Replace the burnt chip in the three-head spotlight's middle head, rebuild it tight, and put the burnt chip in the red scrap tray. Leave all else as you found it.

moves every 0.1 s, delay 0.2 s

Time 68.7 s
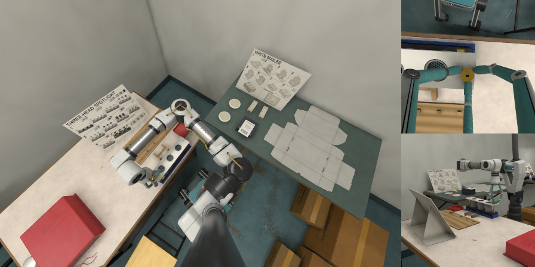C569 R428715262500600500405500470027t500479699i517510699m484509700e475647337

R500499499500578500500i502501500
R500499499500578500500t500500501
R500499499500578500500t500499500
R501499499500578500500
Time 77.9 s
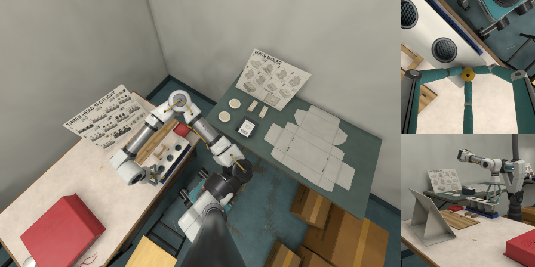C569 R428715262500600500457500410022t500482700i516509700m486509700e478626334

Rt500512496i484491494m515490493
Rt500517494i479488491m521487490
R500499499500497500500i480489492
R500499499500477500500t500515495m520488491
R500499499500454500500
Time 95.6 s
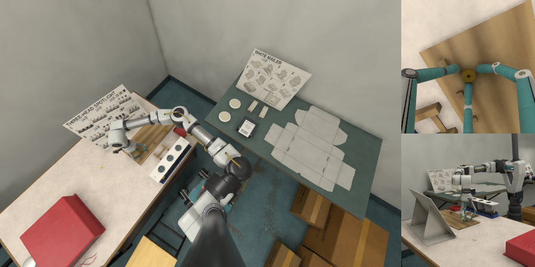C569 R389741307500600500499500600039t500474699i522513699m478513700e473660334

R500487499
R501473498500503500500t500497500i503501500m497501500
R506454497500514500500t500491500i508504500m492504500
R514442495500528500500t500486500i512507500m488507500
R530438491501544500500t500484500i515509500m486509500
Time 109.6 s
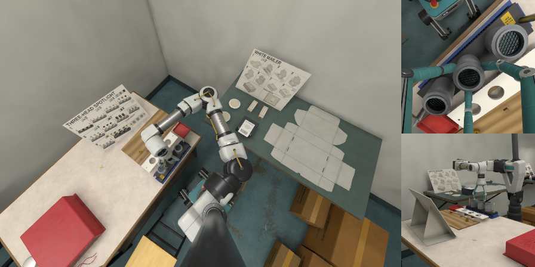C569 R449722291500600500400500510049t500471698i528515699m473516699e509648356

R499499499500466500500t500499500i501501500m499501500
Rt500499500i501501500m499502500
Rt500495500i504503500m495504500
Rt500493500i505503500
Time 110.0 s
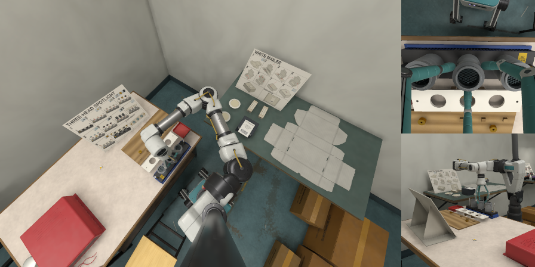C569 R449722291500600500412500453054t500467699i530517699m471516699e509649356

Rt500494501i503502500
Rt500498501
hold
R500499498500504500500
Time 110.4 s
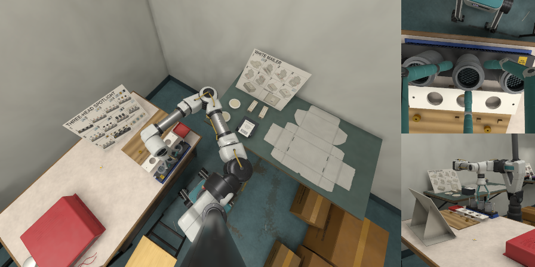C569 R449722291500600500413500450066t500460699i534519699m466520699e509649356

R500499498500524500500
R500499498500546500500e503497501
R500499499500565500500
R500499499500574500500
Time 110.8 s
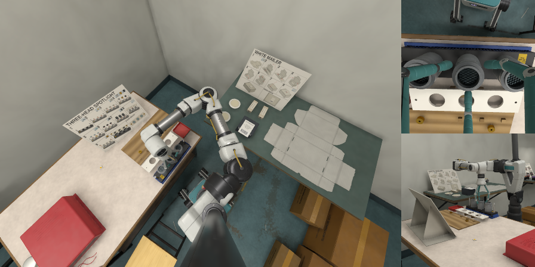C569 R449722291500600500406500467065t500461700i534519699m466520699e509649356

R500499499500577500500
R500499499500578500500e503497501
R500499499500578500500
R500499498500578500500
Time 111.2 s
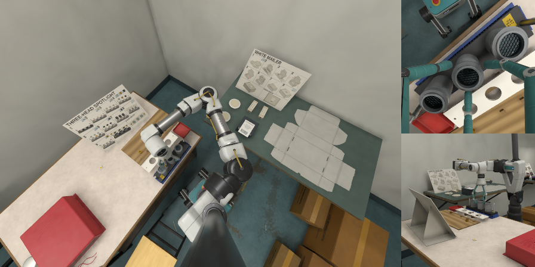C569 R449722291500600500411500545065t500461700i534519699m466520699e509648356

R500499498500578500500
R500499498500578500500e503496501
R500499499500578500500
R500499499500579500500
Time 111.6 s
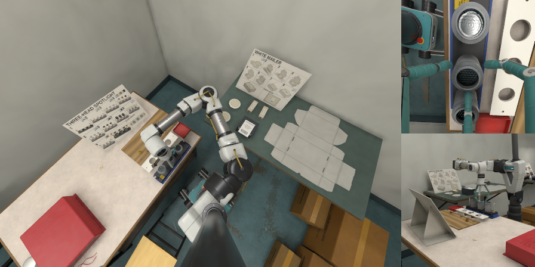C569 R449722291500600500473500596065t500461700i534519699m466520699e509647356

R500499499500579500500
R500499499500579500500e504495501
R500499499500578500500
R500499498500578500500
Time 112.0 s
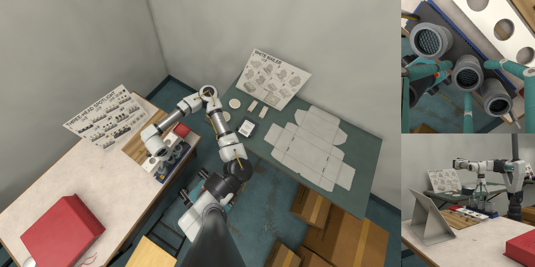C569 R449722291500600500554500584065t500461700i534519699m466520699e509646356

R501499498500578500500
R500499498500578500500
R500499499500578500500e502496500
R500499499500579500500
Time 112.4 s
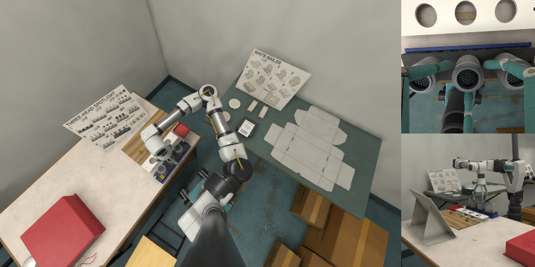C569 R449722291500600500599500517065t500461700i534519699m466520699e509645356

R500499499500579500500
R500499499500579500500
R500499498500578500500e502495500
R500499498500578500500
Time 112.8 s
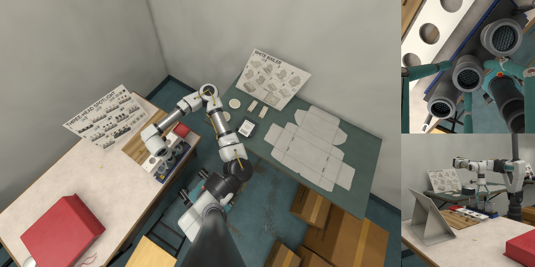C569 R449722291500600500578500438065t500461700i534519699m466520699e509643356

R500499498500578500500
R500499498500578500500t500503500i498499500m502499500e501496500
R500499499500578500500t500505500i496498500m504498500
R500499499500575500500t500505500i496498500e502494500
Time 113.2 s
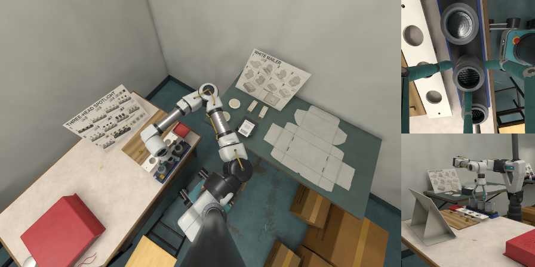C569 R449722291499600500506500400064t500462700i534519699m467519699e509642356

R500499499500555500500t500505500i496498500m504498500
R500499499500533500500t500505500i496498500m504498500
Rt500505500i496498500m504497500
Rt500500499i500501500m504497500
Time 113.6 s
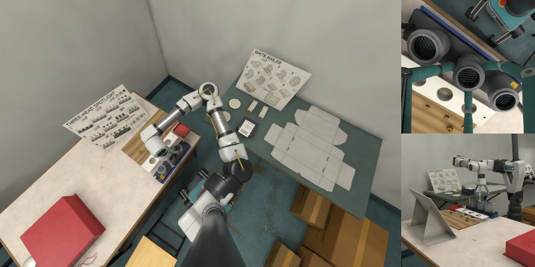C569 R449722291500600500444500417054t500467700i530517699m471517699e509640355

Rt500507498i491495498m507495498
R500499498t500521494i474486492m523486492
Rt500533490i459477484m538478485
R500499498500496500500t500534489i459476483m539477484
R500499498500477500500t500529491i463479486m535479486
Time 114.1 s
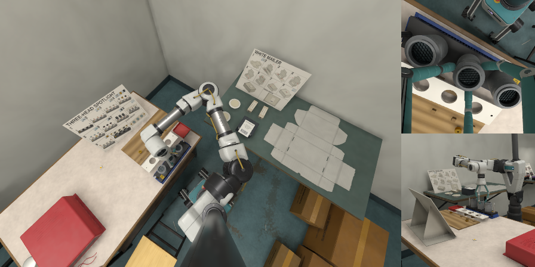C569 R449722291500600500440500420050t500469699i528516699m474516699e509640355

R500498498500454500500t500527492i467480488m532480488
R500498498500435500500t500525493i469482489m530481489
R500498498500426500500t500524494i471482490m529482490e502505501
R500498499500423500500t500523494i472483490m528483490
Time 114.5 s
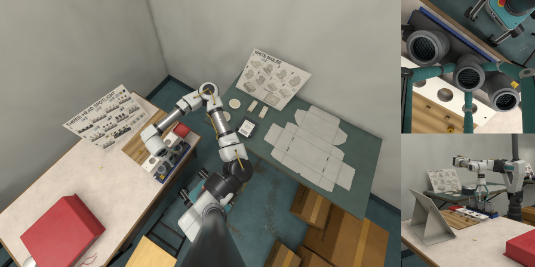C569 R449722291500600500464500407049t500470698i527516699m474516699e509641356

R500498499501422500500t500522494i473483490
R500498499501421500500i474483491m527484491
R500499499501421500500e502504501
R500499499501421500500t500521495m527485491
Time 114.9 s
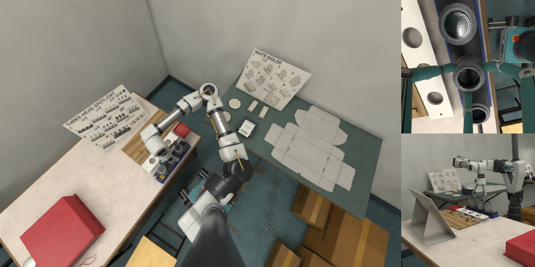C569 R449722291500600500543500410049t500470698i527516699m473516699e509642356

R500498499500421500500i475483491m526485491
R501498499500421500500
R501498499500421500500e504504502
R500499499501422500500
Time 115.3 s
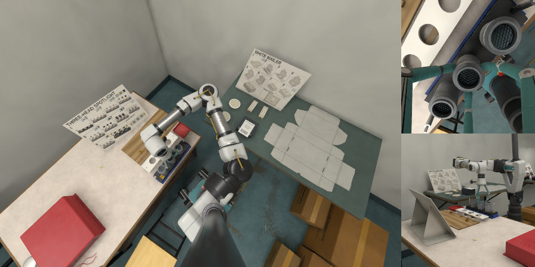C569 R449722291500600500596500472049t500470699i527516699m473516699e509644356

R500499499501422501500
R500499500501422500500
R500498500500421500500
R500498500500421500500e503503501
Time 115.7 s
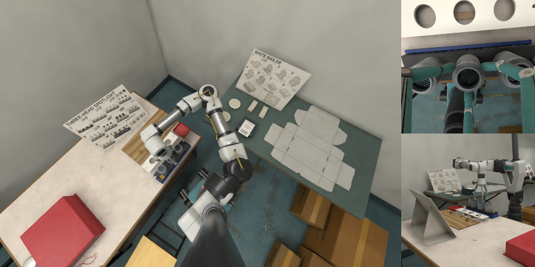C569 R449722291500600500585500553049t500469699i527516699m473516699e509645356

R500498500500421500500
R500498500500421500500
R500499500500422500500
R499499500500422500500e502503501
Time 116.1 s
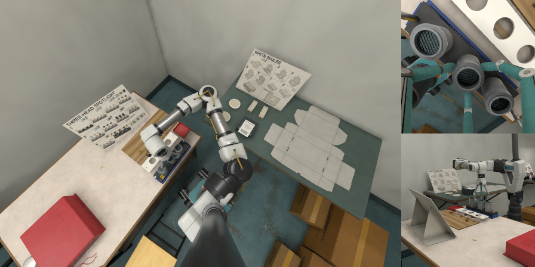C569 R449722291500600500517500598049t500469699i527515699m473515699e509646356

R499499499500422501500
R499498499500421501500
R499498499500421501500
R499498499500421500500e502503501
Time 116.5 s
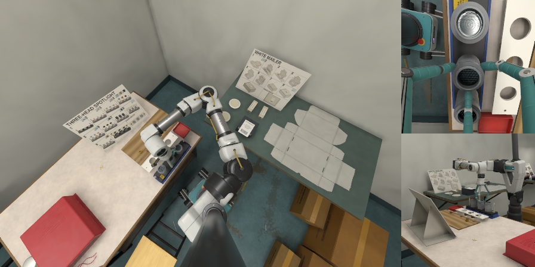C569 R449722291500600500439500579049t500469699i528515699m473516699e509647356

R499499499501421500500t500516496i481488494m519489494
R499499499501421500500t500505499i494496499m507496499
R499499499500425500500t500499500i501500500m499500500
R500499499500445500500t500499500i501501500m499501500
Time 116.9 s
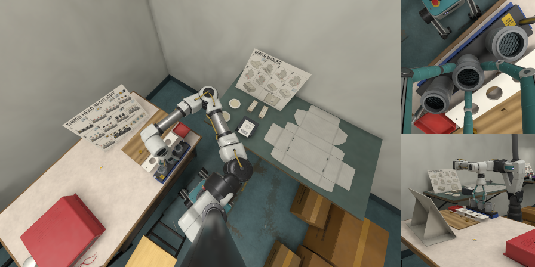C569 R449722291500600500400500507050t500469699i528515699m474516699e509648356

R500499499500471500500t500499500i501501500m498501500
R500499498500510500500t500498500i501501500m498502500e503497501
R500499498500541500500t500495500i504502500m495503500
R500499498500564500500t500495500i505502500m495503500
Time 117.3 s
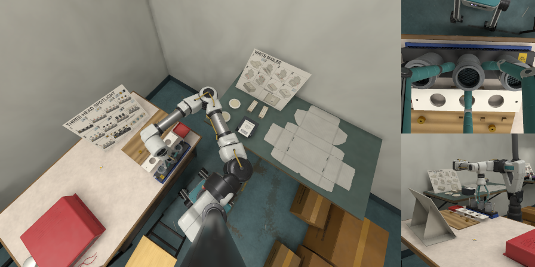C569 R449722292500600500412500453055t500466699i530517699m472516699e509649356

R500499499500573500500i503502500
R500499499500577500500e503497501
R500498499500578500500
R500498499500578500500
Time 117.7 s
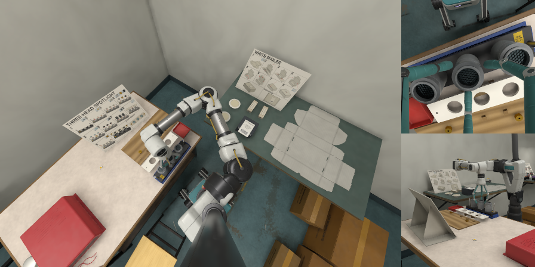C569 R449722291500600500401500514065t500461699i534519699m467519699e509648356

R500498498500578500500
R500499498500578500500e503497501
R500499498500579500500
R500499499500579500500
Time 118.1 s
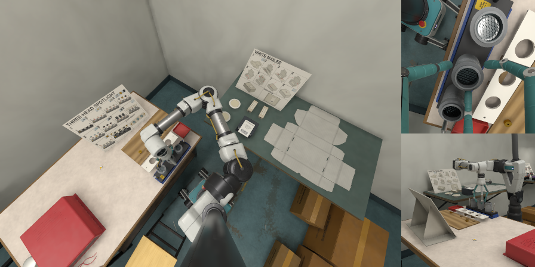C569 R449721291500600500444500583065t500461699i534519699m467519699e509647356

R500499499500579500500
R500499499500578500500e504495501
R500499499500578500500
R500499498500578500500
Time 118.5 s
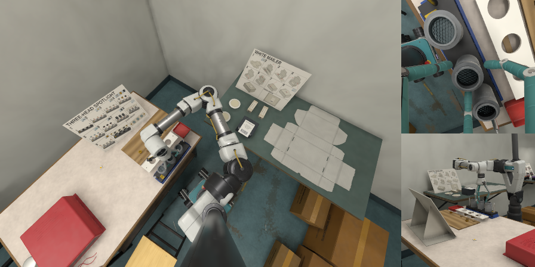C569 R449721291500600500524500597065t500461699i534519699m467519699e509646356

R501499498500578500500
R500499498500578500500
R500499499500579500500e502495500
R500499499500579500500
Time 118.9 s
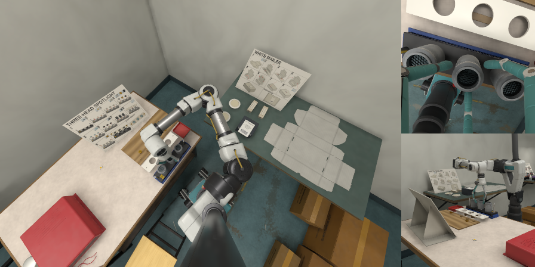C569 R449722291500600500588500547065t500461699i534519699m467519699e509645356

R500499499500579500500
R500499499500578500500
R500499498500578500500e502495500
R500499498500578499500
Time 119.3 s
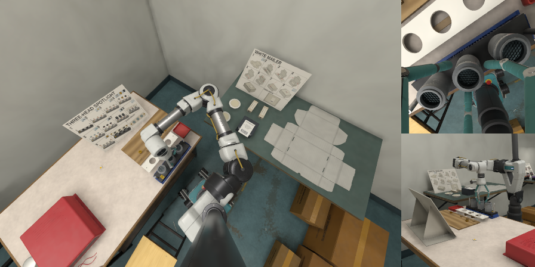C569 R449721291500600500594500466065t500461699i534519699m467519699e509643356

R500499498500578499500
R500499499500578500500
R500499499500579500500t500502500i498499500m502499500e503494500
R500499499500579500500t500504500i496498500m504498500
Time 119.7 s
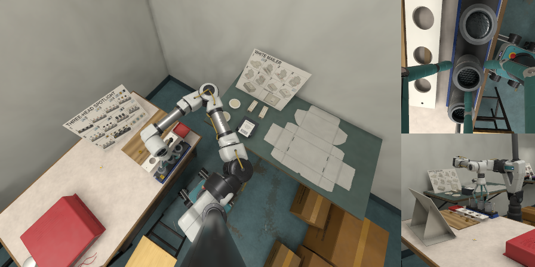C569 R449721291500600500538500408065t500461699i534519699m467519699e509641356

R500499499500575500500
R500499498500555500500t500504500i496498500m504498500
R500500499500532500500t500504500i496498500m503498500
Ri496498500m504498500
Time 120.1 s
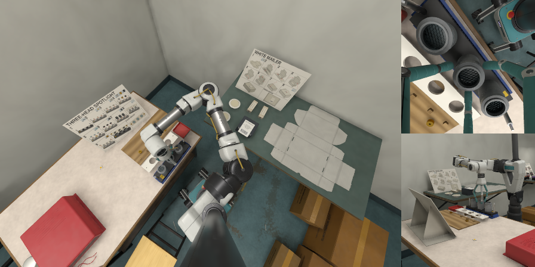C569 R449722292500600500458500409057t500465699i530518699m470518699e509640356

Rt500504500i500501500m503498500
R500499499t500502500i495498499
Rt500510498i485492496m513492497
R500499498500496500500t500517495i474486492m522486493
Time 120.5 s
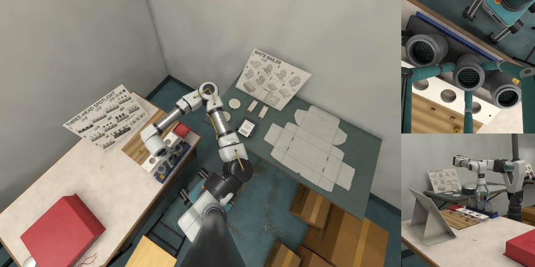C569 R449722292500600500442500419053t500468699i530517700m472517699e509640356

R500499498500477500500t500520494i472484491m526484491
R500499498500455500500t500519495
R500499499500436500500m526486491e501504500
R500499499501427500500
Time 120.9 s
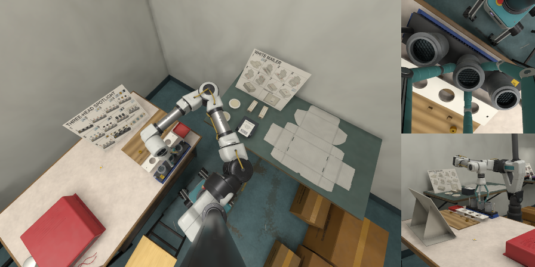C569 R449722291500600500457500410049t500470698i528516699m473515699e509640356

R500498499501423500500
R500498498501422500500
R500498498500421500500
R500499499500422500500m527487491e501505500
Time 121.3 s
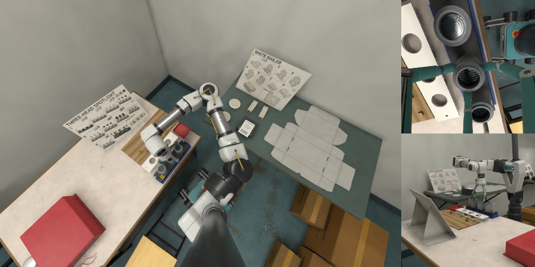C569 R449721291500600500534500406049t500470698i528516699m473515699e509641356

R500499499500422500500
R500499499501422500500
R500499499501421500500
R501498499501421500500e502504501
